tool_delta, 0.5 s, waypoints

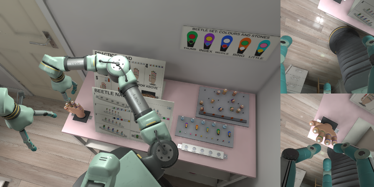R -438 892 515, -7 100 -3, 95 6 -32, 30, tips 0 -23 147, 20 11 147, -20 11 147. L -479 752 289, 0 100 0, 78 0 63, 142, tips 0 82 147, 71 -41 147, -71 -41 147. Base. Camera 1149, -7 87 49, 100 8 0

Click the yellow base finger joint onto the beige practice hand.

R565644429505505561501t500500500i499501500m501500499 L500501500500500500500 B500500500
